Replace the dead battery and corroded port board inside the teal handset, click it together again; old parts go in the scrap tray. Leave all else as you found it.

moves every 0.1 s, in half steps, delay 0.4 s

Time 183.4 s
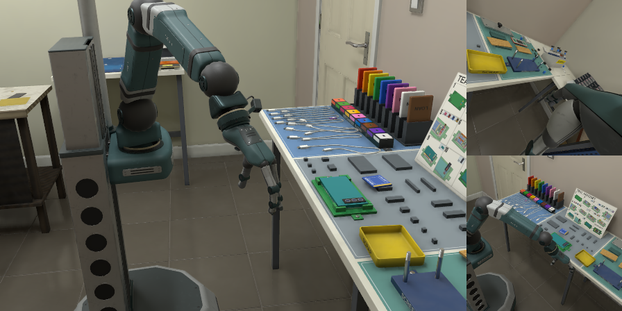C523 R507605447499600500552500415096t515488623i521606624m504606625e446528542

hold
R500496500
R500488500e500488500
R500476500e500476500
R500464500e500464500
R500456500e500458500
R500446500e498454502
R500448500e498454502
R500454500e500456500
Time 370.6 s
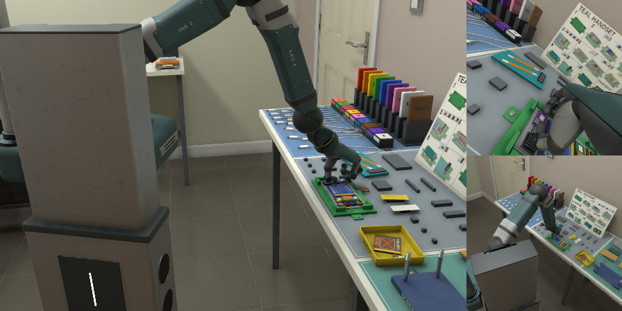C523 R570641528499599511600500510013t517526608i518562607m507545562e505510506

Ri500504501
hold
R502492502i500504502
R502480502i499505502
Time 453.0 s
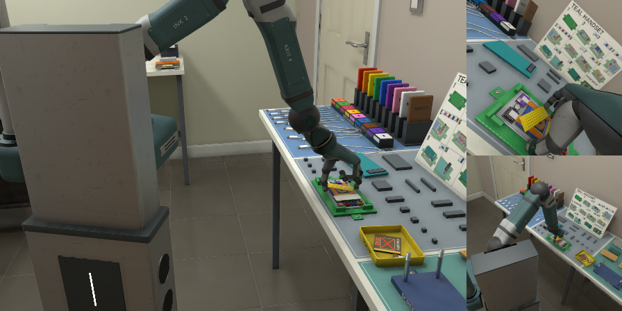C523 R566637516500600505600500510046t514505623i515588624m506543574e503504500

R499500504
R497498509500498500500
R498498511
R498500511500498500500
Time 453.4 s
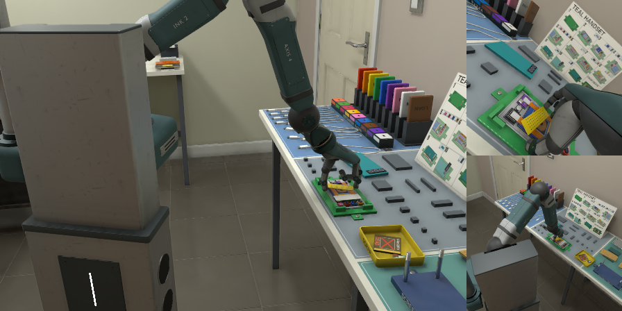C523 R566637516499600505599500511046t514505623i515588624m506543574e503504501

R496500511500498500500
R496500511500498500500
R496500511500498500500
R495500509500498500500
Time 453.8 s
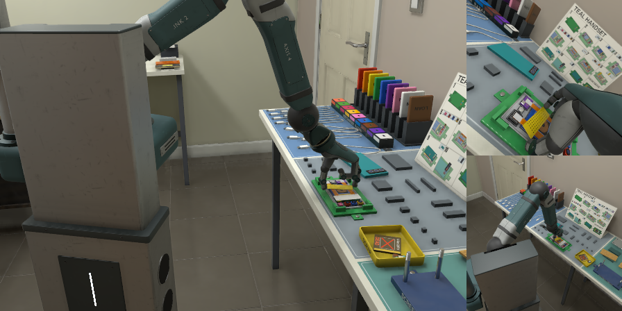C523 R565637518499600505599500512046t514505623i515588624m506543574e502504501

R497500507500498500500
hold
hold
hold
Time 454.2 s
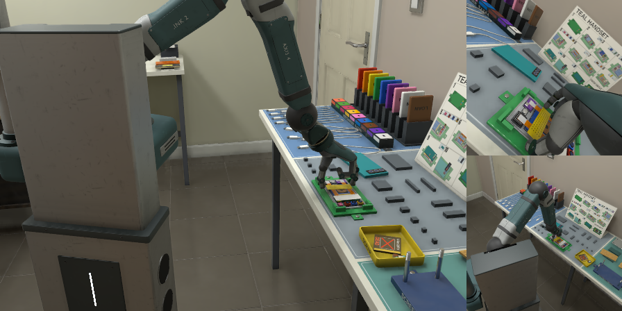C523 R565637520499600505599500513046t514505623i515588624m506543574e502504502

R500492498
R497486496
R491488495501502496500
R485496496503502493500
R483502497503504493500
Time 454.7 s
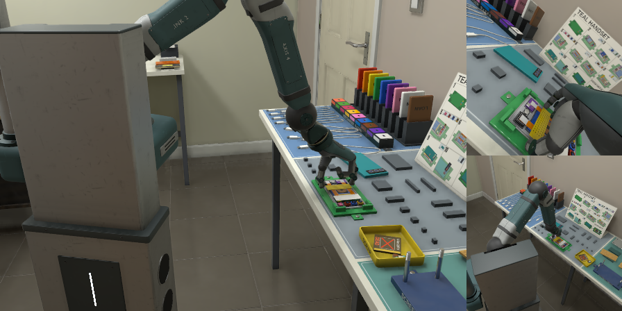C523 R564637521499600505599500514046t514505623i515588624m506543574e502504503

R485504496505504493500
R485504495503502493500
R487504496503502493500
hold
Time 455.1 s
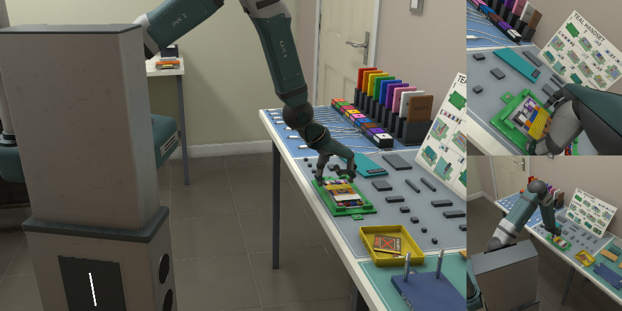C523 R563635520502600506599497513046t514505623i515588624m506543574e501502502

hold
R498500500
hold
hold
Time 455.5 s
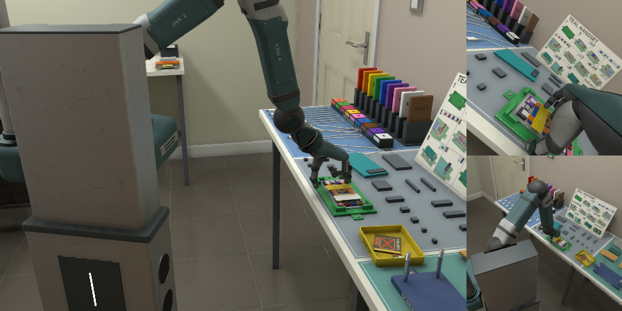C523 R560636519507599509599492511046t514505623i515588624m506543574e501503502

R502502500
R502506500
R500506498
R498506500
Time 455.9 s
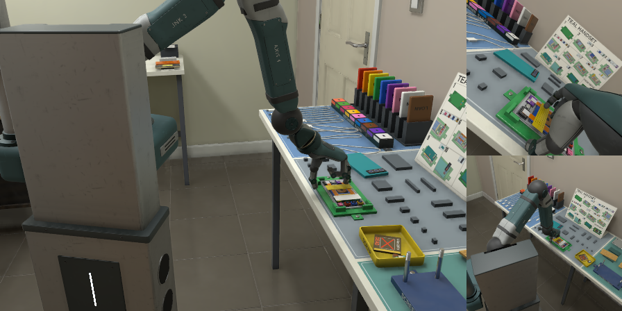C523 R560636519507599509599492510046t514505623i515588624m506543574e501503502

R498504502
R499502506
R499502508i500501499
R500502510502500502500
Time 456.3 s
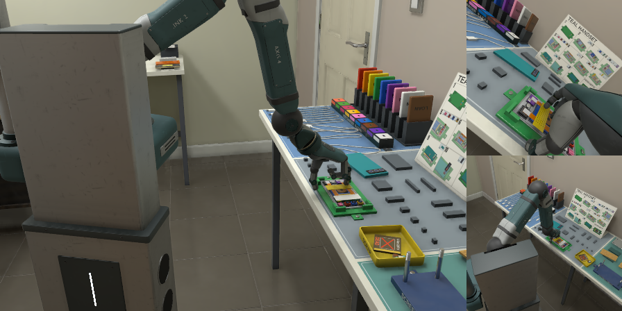C523 R560637519507599509599492510046t514505623i515588624m506543574e501503502

R500502510
R499500508
R499500508i501500500
R499500508502500500500
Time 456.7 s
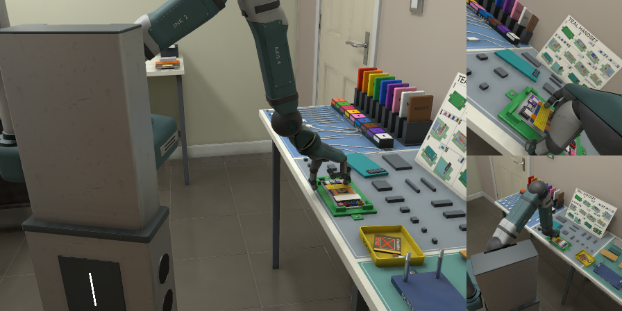C523 R560637520507599510599492511046t514505623i515589623m506543574e502504503

R501500506
Rt501500500
hold
hold
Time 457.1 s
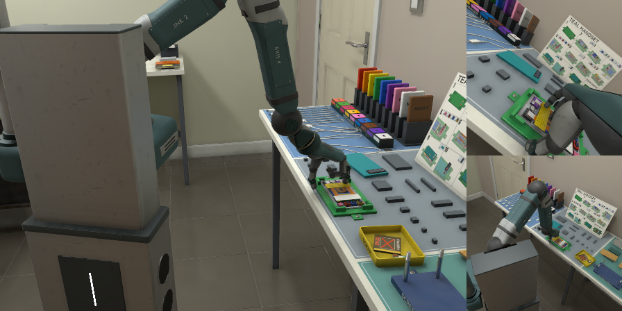C523 R560637522507599511599492511047t514505623i515589623m506543574e502504504

R496494501
R490490500
R475492498
R467498496
R467500498500498500500
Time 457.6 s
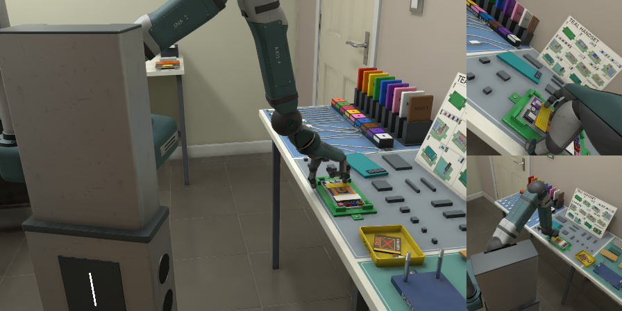C523 R560637522507599511599492510047t515505623i516589623m506543574e502504504

R475502498
R486506500
R494508501
R499508504
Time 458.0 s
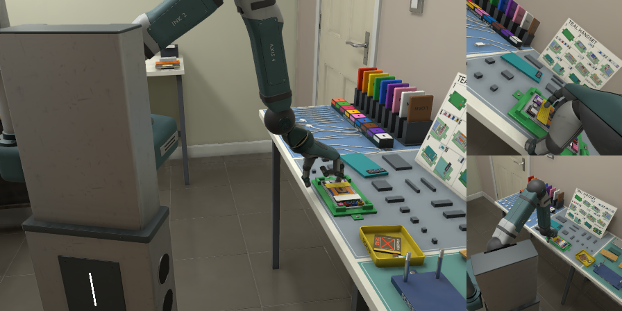C523 R555636522507599511599492510047t515505623i516589623m506543574e500502504

R499504506
R499500508502500502500
R498500511i499499501
R500500510
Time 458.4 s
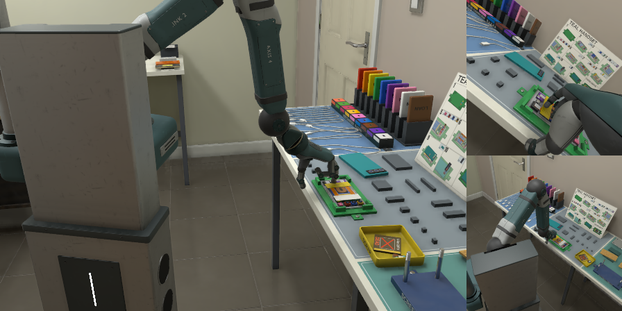C523 R552637522507599511599492511047t515505623i516589623m506543574e500502504

R500500510
R500502510502500500500
R498502511
R498502511i501499500
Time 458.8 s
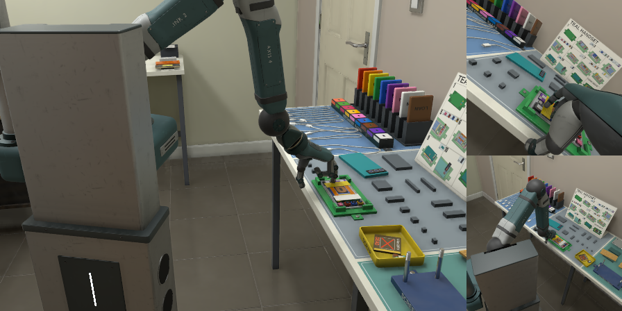C523 R552637524506599512599492511047t515505623i515590623m506543574e500502505

R498500511502500502500
R500500510
R500502510
R500502510
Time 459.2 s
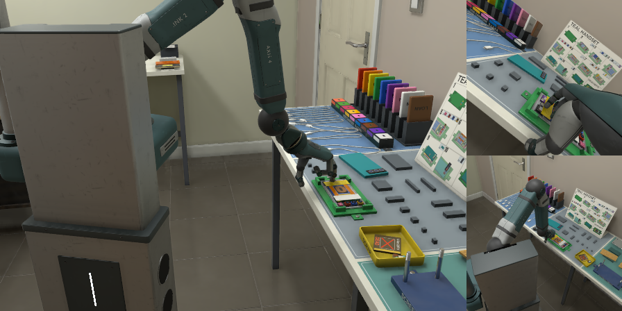C523 R552637525507599513599492511047t515505623i514589624m506543574e500503506

R498502511502500500500
hold
hold
hold
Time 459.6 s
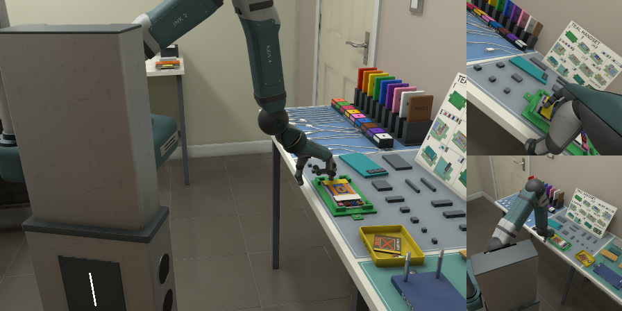C523 R551637527506599515599492511046t515505623i515589624m506543574e500503507

R504496499
R508492497498500502500
R513492494498500500500
R515498491498500500500
R509506492i500501500
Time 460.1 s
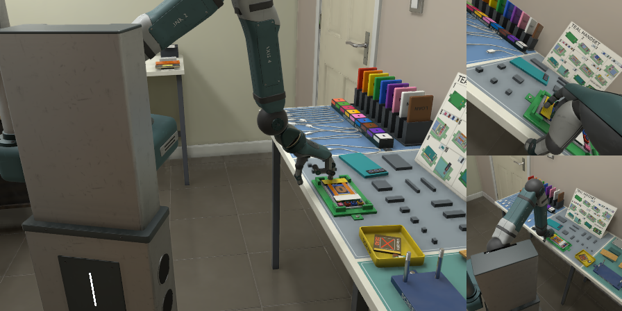C523 R551637528507599515599491511046t515505623i515589624m506543574e500503508

R504508497
hold
R500502500
hold
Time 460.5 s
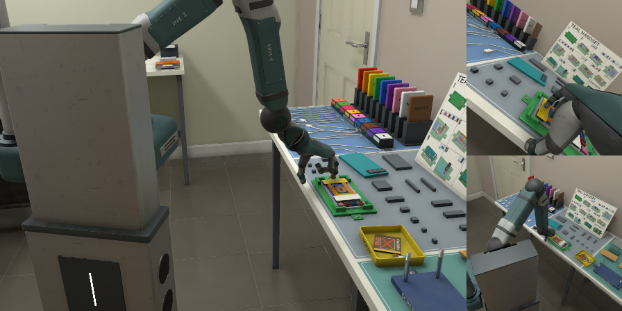C523 R553636527506599514599492511046t515505623i515588624m506543574e499502507

R500502500500500500500
hold
Ri500499500
R500500502
hold
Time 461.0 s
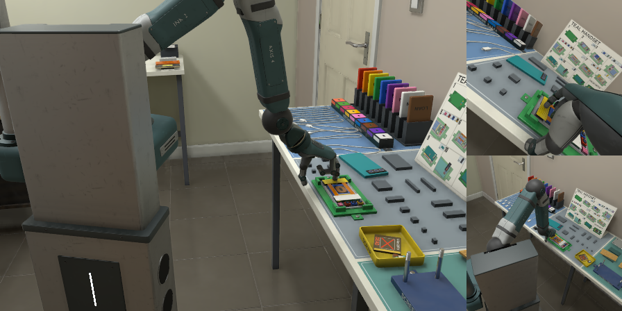C523 R554637527507599514599492511047t515505623i515589624m506543574e500503506

R501502504
Ri499500500
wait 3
R498500502
hold
R499502504
Ri501500500
R500502502500500500500
Ri501499500
hold
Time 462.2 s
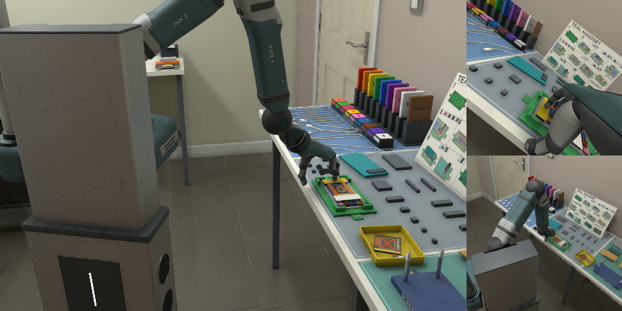C523 R554637527506599514599492511047t515505623i514589624m506543574e500503507

hold
R500500500
hold
R500496498
R500492500
R508494501
R518496501
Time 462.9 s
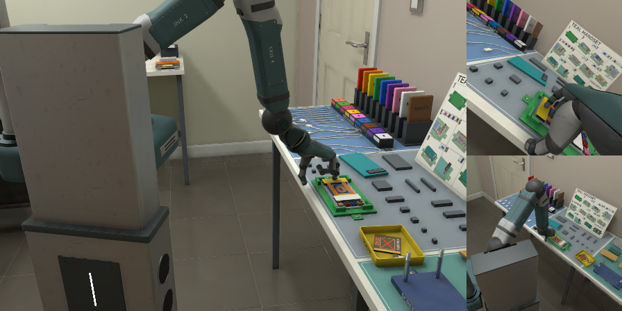C523 R554637528507599514599492511047t515505623i515589623m506543574e500503507

R529500501500502500500
R533500500
R529500501
R522498500
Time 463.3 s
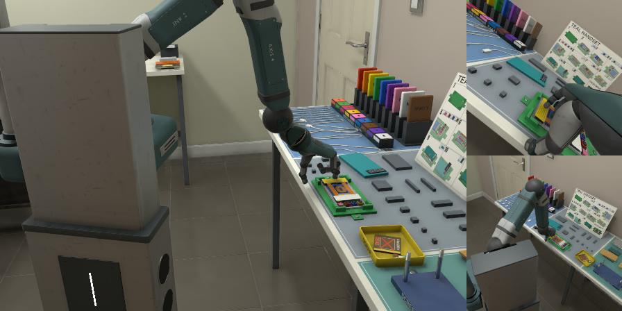C523 R555636528506599514599492511046t515505623i515589623m506543574e500503507

R512500500
R504500499500500500500
hold
hold
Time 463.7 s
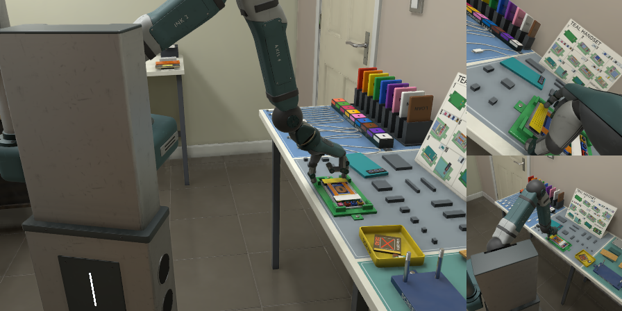C523 R561636528507599514599492510046t515505623i515589623m506543574e501504506

R496500499
R489500498
R486502498
R488502500
R492506499
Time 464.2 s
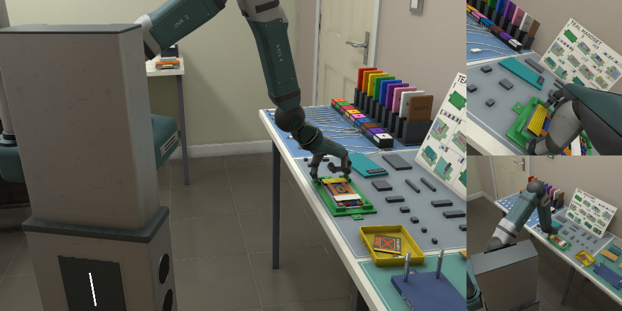C523 R562636528506599514599492510046t515505623i515589623m506543574e501504506

R498506500
R500504498
hold
R500502498i500501500
